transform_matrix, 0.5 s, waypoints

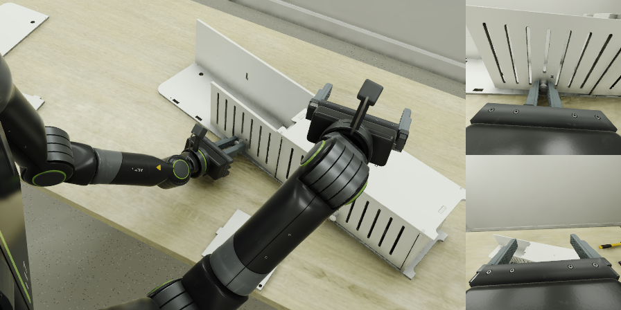R 648 90 485, 62 72 -29, 76 -65 0, 110. L 582 435 36, 86 43 -28, 45 -89 -1, 16. Camera 242 -442 1096, 23 61 -76, 95 -30 5
right matrix: 0.192 0.758 0.624 0.648 0.222 -0.653 0.724 0.090 0.956 0.000 -0.293 0.485; gripper: 0.110
left matrix: 0.256 0.446 0.857 0.582 0.118 -0.895 0.431 0.435 0.959 -0.009 -0.282 0.036; gripper: 0.016

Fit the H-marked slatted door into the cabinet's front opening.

right matrix: 0.191 0.758 0.624 0.648 0.221 -0.652 0.725 0.090 0.956 0.000 -0.292 0.485
left matrix: 0.248 0.496 0.832 0.577 0.136 -0.868 0.477 0.430 0.959 -0.005 -0.283 0.036; gripper: 0.000
